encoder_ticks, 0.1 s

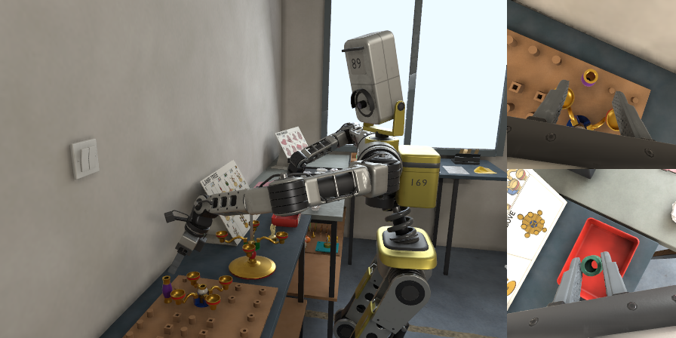R joints 98 77 -118 118 -129 75 -78, 415 -424 138, 31 -39 -87, -77 -63 1, 26. L joints 88 46 -106 77 69 -52 52, 619 323 135, 49 9 -87, 18 -98 0, 60. Torso joints 419. Base. Camera 126 1268 674, 25 -94 -24, -97 -25 -1
3164,2925,702,3390,576,2905,1155,26,3053,2577,839,2921,2832,1460,2635,60,419,0,0,2048

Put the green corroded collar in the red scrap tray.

3155,2919,700,3386,569,2898,1164,0,3044,2568,841,2901,2835,1469,2627,50,419,0,0,2048
